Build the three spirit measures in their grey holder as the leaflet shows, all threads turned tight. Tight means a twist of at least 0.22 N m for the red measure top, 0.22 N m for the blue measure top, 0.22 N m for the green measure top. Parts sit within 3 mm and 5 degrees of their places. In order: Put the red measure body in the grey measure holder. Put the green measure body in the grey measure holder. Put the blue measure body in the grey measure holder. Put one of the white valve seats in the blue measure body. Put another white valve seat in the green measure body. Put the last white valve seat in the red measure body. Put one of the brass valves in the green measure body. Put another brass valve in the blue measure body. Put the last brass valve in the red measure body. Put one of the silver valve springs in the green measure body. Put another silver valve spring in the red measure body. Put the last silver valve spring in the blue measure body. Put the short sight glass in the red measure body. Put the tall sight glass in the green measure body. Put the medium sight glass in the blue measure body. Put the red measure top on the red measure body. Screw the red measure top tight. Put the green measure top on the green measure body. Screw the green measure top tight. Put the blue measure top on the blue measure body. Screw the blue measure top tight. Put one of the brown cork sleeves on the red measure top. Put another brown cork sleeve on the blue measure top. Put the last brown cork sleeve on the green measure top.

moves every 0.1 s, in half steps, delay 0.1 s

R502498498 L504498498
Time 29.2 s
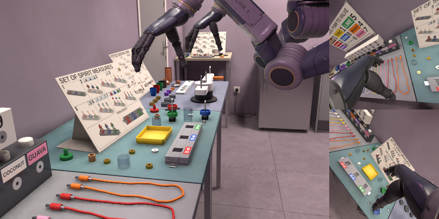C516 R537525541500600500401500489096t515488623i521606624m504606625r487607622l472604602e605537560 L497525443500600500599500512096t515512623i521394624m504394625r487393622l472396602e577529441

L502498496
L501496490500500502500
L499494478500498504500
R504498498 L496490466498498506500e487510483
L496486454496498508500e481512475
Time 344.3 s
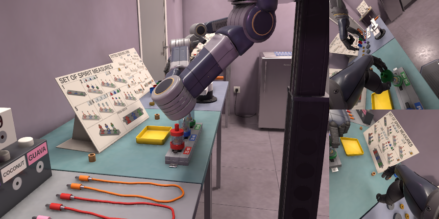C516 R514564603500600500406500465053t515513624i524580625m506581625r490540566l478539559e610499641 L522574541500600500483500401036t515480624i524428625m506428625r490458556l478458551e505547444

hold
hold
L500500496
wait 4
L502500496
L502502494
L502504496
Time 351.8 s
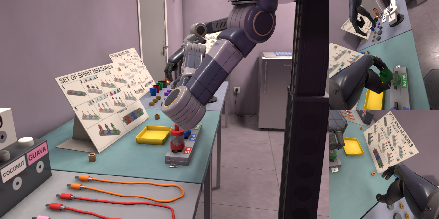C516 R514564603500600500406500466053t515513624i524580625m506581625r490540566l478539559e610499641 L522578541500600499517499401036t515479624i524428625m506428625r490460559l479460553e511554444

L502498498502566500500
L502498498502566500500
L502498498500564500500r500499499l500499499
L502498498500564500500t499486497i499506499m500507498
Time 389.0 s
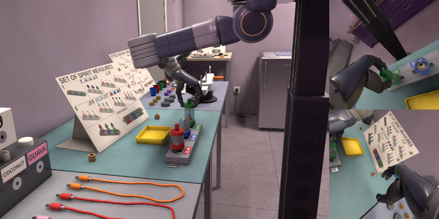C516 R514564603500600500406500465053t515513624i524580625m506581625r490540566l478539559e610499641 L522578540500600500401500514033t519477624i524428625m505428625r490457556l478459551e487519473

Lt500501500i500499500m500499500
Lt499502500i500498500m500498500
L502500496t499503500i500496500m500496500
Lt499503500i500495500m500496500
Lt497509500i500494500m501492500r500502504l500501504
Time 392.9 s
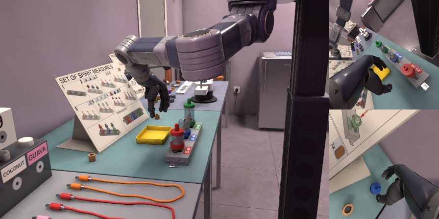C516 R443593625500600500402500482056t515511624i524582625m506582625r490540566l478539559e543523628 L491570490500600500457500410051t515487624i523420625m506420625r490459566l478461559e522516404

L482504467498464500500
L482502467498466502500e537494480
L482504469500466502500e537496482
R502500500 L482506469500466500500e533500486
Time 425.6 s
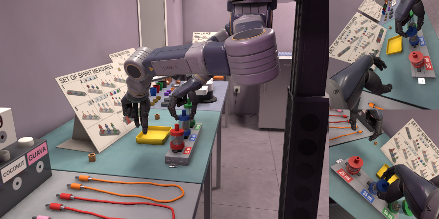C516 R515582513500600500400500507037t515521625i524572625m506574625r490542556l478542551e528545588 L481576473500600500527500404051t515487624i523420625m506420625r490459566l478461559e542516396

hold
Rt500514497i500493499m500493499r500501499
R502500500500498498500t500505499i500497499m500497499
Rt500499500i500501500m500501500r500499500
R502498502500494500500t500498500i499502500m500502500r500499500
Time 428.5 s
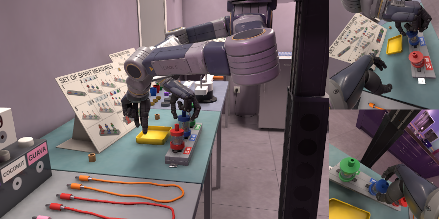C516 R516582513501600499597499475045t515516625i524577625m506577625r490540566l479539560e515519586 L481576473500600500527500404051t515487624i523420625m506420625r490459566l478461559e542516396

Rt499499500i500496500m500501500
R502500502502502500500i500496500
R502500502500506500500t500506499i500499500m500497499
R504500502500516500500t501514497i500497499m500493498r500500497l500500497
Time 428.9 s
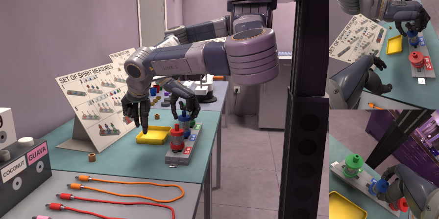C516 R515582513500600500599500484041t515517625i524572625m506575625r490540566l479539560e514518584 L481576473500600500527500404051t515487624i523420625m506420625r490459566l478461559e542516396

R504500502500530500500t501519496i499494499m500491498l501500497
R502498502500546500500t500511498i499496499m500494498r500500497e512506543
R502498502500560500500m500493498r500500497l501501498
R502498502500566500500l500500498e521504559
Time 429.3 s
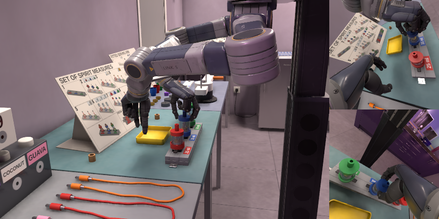C516 R516582513500600500593500463037t515521624i524572625m506574625r490540563l479539557e516519590 L481576473500600500527500404051t515487624i523420625m506420625r490459566l478461559e542516396

R502498500498566502500t502510498r500500497l500500498
R502498500500564502500t502511498i500496499r500500497l500500498
R504498502500566500500t502510498l500501498e525494551
R502498502498566500500t502512498i500495499r500501497l500501498
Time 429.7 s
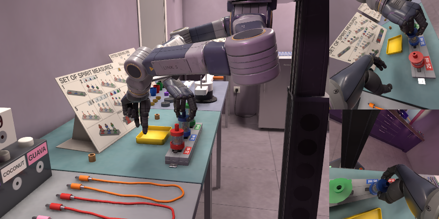C516 R515582513500600500563500423038t515520624i523572625m506574625r490540560l479540554e521520603 L481576473500600500527500404051t515487624i523420625m506420625r490459566l478461559e542516396

R502498502498566500500t502514497m499492498l500501498
R502498502500566500500t502516497i499494499m499491498l500501498e514468533
R502500502502566500500r499501499
R502500502502566500500t502513498m500492498l500501499e507478516
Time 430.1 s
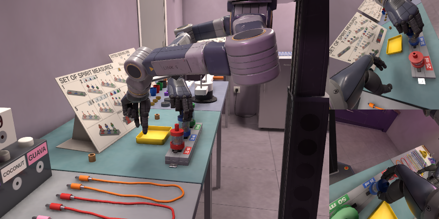C516 R515582513500600500511500401037t515520624i524572625m506574625r490541557l478541552e526513613 L481576473500600500527500404051t515487624i523420625m506420625r490459566l478461559e542516396

R504498502500566500500t502515497m500491498r499502499e515516515
R504500502500566500500
R502498504500566500500
R500498504500568502500
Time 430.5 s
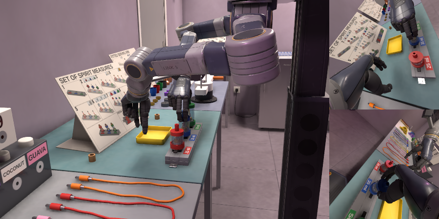C516 R516582513500600500468500405037t515520624i524572625m506574625r490543556l478542551e528517615 L481576473500600500527500404051t515487624i523420625m506420625r490459566l478461559e542516396

R500498502502568502500
R502498500502568500500
R502500502502568500500
R502500502502566500500e489548440
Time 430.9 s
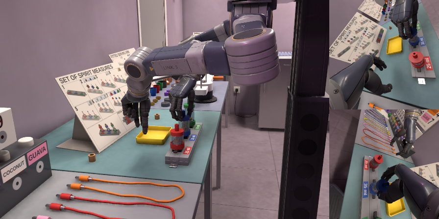C516 R515582513500600499422499438037t515520624i524572625m506574625r490543556l478542551e531536607 L481576473500600500527500404051t515487624i523420625m506420625r490459566l478461559e542516396

R502500502502566500500
R502502504502568500500e480530425
R504502504504566498500
R504500502504552498500e491520436
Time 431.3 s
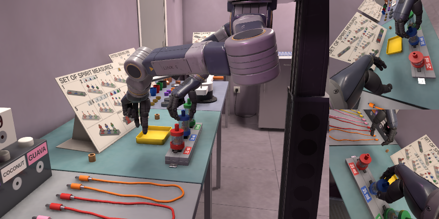C516 R515582513499600499402499478037t515520624i524572625m506574625r490543556l478542551e528542597 L481576473500600500527500404051t515487624i523420625m506420625r490459566l478461559e542516396

R504500502502538500500
R504500504502520500500t501512498i499495499m500492498
Rt501509498i499496499m500494498
hold
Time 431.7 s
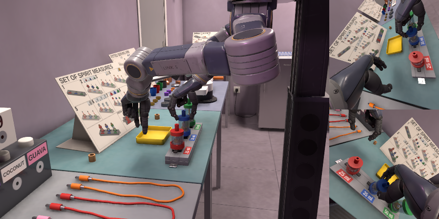C516 R515582513500600500400500507037t515520624i524572625m506574625r490543556l478542551e527545587 L481576473500600500527500404051t515487624i523420625m506420625r490459566l478461559e542516396

R502498502500500500500t501510498
Rt501508499i500497500m500495499
Rt500503500i500499500m500499500
R502498500500498500500t500499500i500501500m500501500
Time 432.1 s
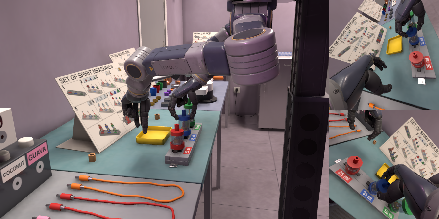C516 R515582513500600500400500507038t515519624i523572625m506574625r490543556l478542551e527545587 L481576473500600500527500404051t515487624i523420625m506420625r490459566l478461559e542516396

Rt500498500i500502500m500502500
R502500502500496500500t500497500i500504500m500503500
R502500502500482500500t500496500i500505500m500504500
R502498502500464500500t500496500i500505500m500504500r500498504l501498503
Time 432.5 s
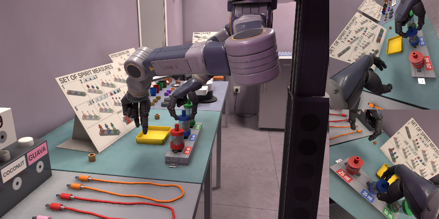C516 R515582513500600500400500505042t515517624i524574625m506576625r490543556l478542551e527545587 L481576473500600500527500404051t515487624i523420625m506420625r490459566l478461559e542516396

R504498502500444500500i500504501m500503500r500499504l500499503e499464562
R504500502500428500500r500498507l501498505
R502500502500422500500l500499503
R502498502498420500500i500501500r500500504e512438575
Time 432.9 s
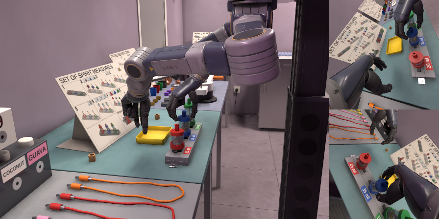C516 R515582513500600501409500459051t515514624i524580626m506580625r490541561l478540555e529536604 L481576473500600500527500404051t515487624i523420625m506420625r490459566l478461559e542516396

R504498502498420498500r500500502l500500502
R504500502500422498500r500500502
R502500500498426500500r500500502e489412527
R502498500498428500500r500500502l500500502
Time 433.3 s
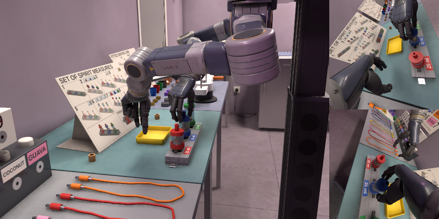C516 R516582513500600501449501414052t515513624i524580626m506580625r490540565l478540557e528518614 L481576473500600500527500404051t515487624i523420625m506420625r490459566l478461559e542516396

R500496502498434500500e484426497
R498498500498438500500l501500501
R500498500500438500500e495516490
R502498500500430500500l501499501e501562488
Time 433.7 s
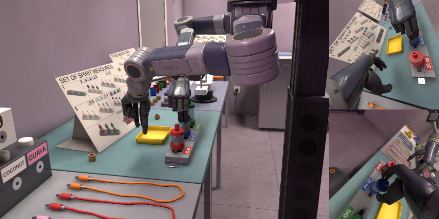C516 R515582513499600501490501400052t515513624i524580626m506580625r490541566l478540559e525508613 L481576473500600500527500404051t515487624i523420625m506420625r490459566l478461559e542516396

R504498500498422498500
R504498500498420498500
R504500502500420500500e473518445
R502500502500420500500
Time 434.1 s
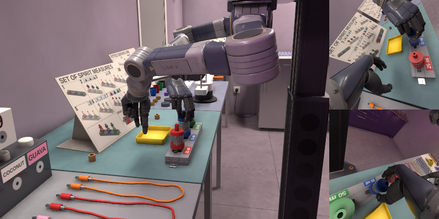C516 R515582513500600500552500415052t515513624i524580626m506580625r490540566l479539560e522520604 L481576473500600500527500404051t515487624i523420625m506420625r490459566l478461559e542516396

R502498500500420500500e466494428
R504500500500420502500
R502500502500424502500t500505500i500495500m500495500
R502500502500440500500i500490500e481490439
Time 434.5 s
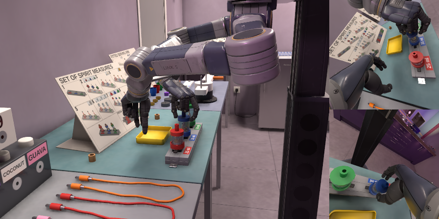C516 R515582513500600499592500460052t515513624i524580626m506580625r490540566l479539560e516519589 L481576473500600500527500404051t515487624i523420625m506420625r490459566l478461559e542516396

R502498502500458500500t500505500i500495500m500495500
Rt500504500i500494500m500495500
R502500502t500504500m500495500
Rt500499500i500499500m500499500
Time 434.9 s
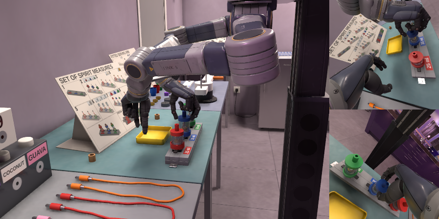C516 R515582513501600499599499485040t515518624i524572626m506574625r490540566l479539560e514518583 L481576473500600500527500404051t515487624i523420625m506420625r490459566l478461559e542516396

R502500502500506502500t500506499i500498499m500498499r500500499l500500499
R502500502500518502500t501514497i499495498m500496498r500500497l500500497
R502500502500532500500t501518496i499492498m500493498l501500497
R502498502500548500500r500500497e512506541
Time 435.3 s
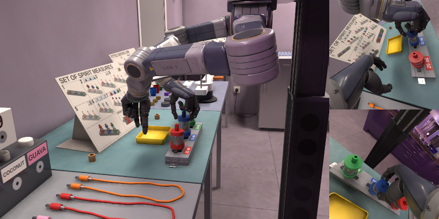C516 R515582513500600500598500478037t515519624i524571625m506573625r490540565l479539559e515518585 L481576473500600500527500404051t515487624i523420625m506420625r490459566l478461559e542516396

R504498502500560500500t502516497i499491499m500491498r500500497l501501497
R504500502500564500500e521506557
R502498500500566500500r500500497
R500498500500566500500r500500497l500500498e525498557
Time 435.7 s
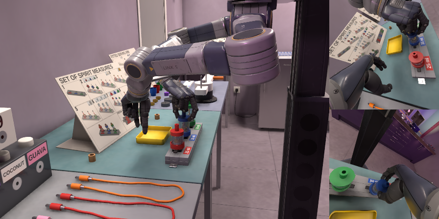C516 R515582513500600500580500440035t514521624i524570625m506572625r490540562l479540555e518520597 L481576473500600500527500404051t515487624i523420625m506420625r490459566l478461559e542516396

R502500502498566500500
R502498502498566502500t503515497i499493498m500493498r500501497l500500498
R502498502500566500500l500501498e520480541
R500500502500566500500t503514497r500501498
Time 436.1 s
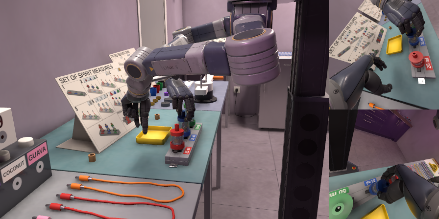C516 R515582513500600500541500409035t515520624i524570625m506572625r490540559l479540553e524519608 L481576473500600500527500404051t515487624i523420625m506420625r490459566l478461559e542516396

R502500502500566500500r500501498
R504500504502566500500t502515497l500501499e509482520
R504500504502566500500t502516497m499492498r500501499e513514515
R502500502500566500500r500502499
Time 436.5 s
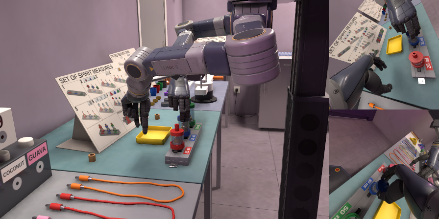C516 R515582513500600500485500401036t515520624i524570625m506572625r490542556l478541551e528515615 L481576473500600500527500404051t515487624i523420625m506420625r490459566l478461559e542516396

R502500502500566500500i499492499
R502500502502568500500m500492498
R500498502502568502500
R500500502502568502500
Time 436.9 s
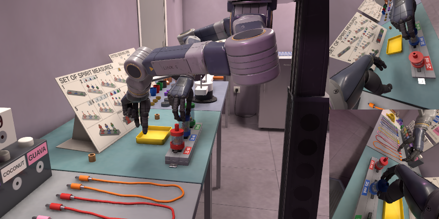C516 R515582513500600500439500421035t515521624i524570625m506572625r490543556l478541551e530529612 L481576473500600500527500404051t515487624i523420625m506420625r490459566l478461559e542516396

R502500504502568500500t501514497i499493498m500493498e495556450
R502500504502568500500t501513498
R502500502502566500500t501512498i499494498m500494498e489544432
R504500502502566500500i499494499e480528427
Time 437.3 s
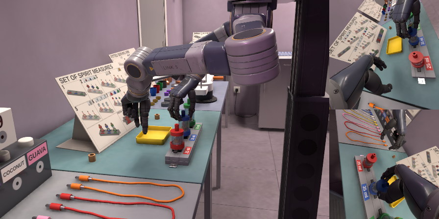C516 R515582513500600499408500461036t515520624i524570625m506572625r490543556l478541551e529541600 L481576473500600500527500404051t515487624i523420625m506420625r490459566l478461559e542516396

R504500502502564500500
R504500502502552500500t502514497m500493498e491522440
R504500504502536500500i499493498
R504500504502518500500
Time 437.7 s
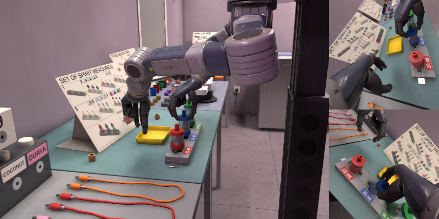C516 R515582513500600500400500499036t515520624i524570625m506572625r490543556l478541551e527545589 L481576473500600500527500404051t515487624i523420625m506420625r490459566l478461559e542516396

hold
hold
Rt502516497i499493499
Rt502511498i499495499m500495498
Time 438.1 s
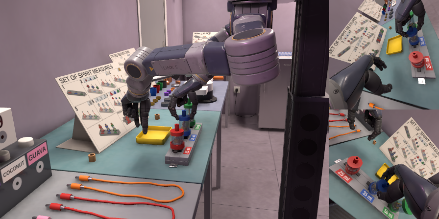C516 R515582513500600500400499507036t515520624i524570625m506572625r490543556l478541551e527546587 L481576473500600500527500404051t515487624i523420625m506420625r490459566l478461559e542516396

Rt500503500i500498500m500498500
R502500500500498498500t500499500i500501500m500501500
Rt500498500i500502500m500502500
R502500502500494500500t500497500i500504500m500504500
R502498502500480500500t500496500i500505500m500505500
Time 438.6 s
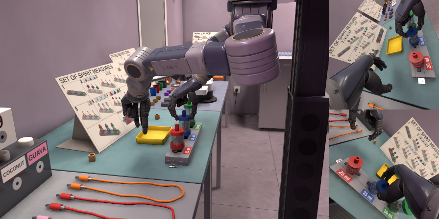C516 R515582513500600501400500506040t515518624i524572625m506574625r490543556l478541551e527545587 L481576473500600500527500404051t515487624i523420625m506420625r490459566l478461559e542516396

R502498502500464500500t500494500i500507500m500506500r500499502l501498503
R502500502500444500500t500496500r500498506l501498505e501466566
R502500502498428500500t500498500i500504500r500498504l500499504
R504498502498422500500r500498506l500499503e510444584
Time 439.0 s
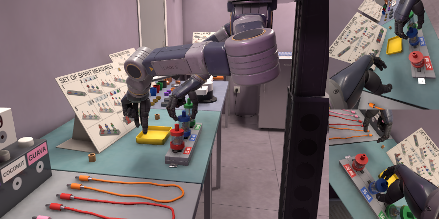C516 R515582513500600501402500479051t515513624i524578625m506580625r490542558l479540553e527541595 L481576473500600500527500404051t515487624i523420625m506420625r490459566l478461559e542516396

R504498502498420500500r500499505
R504498502500420500500l500500502
R502500500500422500500l500500502e496418544
R502500500498424498500r500500501
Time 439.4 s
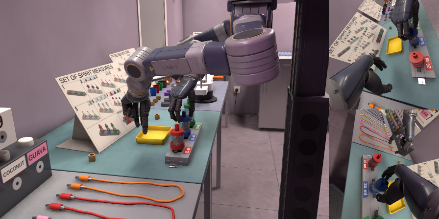C516 R515582513500600501432501427052t515513624i524580625m506580625r490540565l478539556e529528611 L481576473500600500527500404051t515487624i523420625m506420625r490459566l478461559e542516396

R502498502498428498500l501500502
R500496502498434500500
R498496500498438500500
R500498500498436500500l500500501e497524490
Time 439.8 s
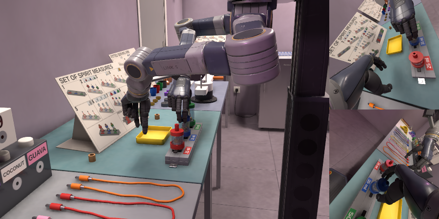C516 R515582513500600501486501401052t515513624i524580625m506580625r490540566l479539559e525508613 L481576473500600500527500404051t515487624i523420625m506420625r490459566l478461559e542516396

R502498500498428500500e503568490
R504498500498422500500
R504498500500420500500
R504500500500420500500e471514443
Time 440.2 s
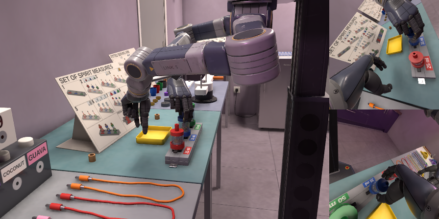C516 R515582513500600500533500406052t515513624i524580625m506580625r490540566l479539560e525518610 L481576473500600500527500404051t515487624i523420625m506420625r490459566l478461559e542516396

R504500500500420500500
R502500502500422500500
R502500502500422500500e470492425
R502500502500428502500
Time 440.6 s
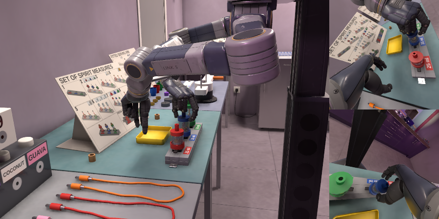C516 R515582513500600500581500442052t515513624i524580625m506580625r490540566l479539560e518521596 L481576473500600500527500404051t515487624i523420625m506420625r490459566l478461559e542516396

R502498502500442502500
R502498502500462500500
R502500502502484500500
hold
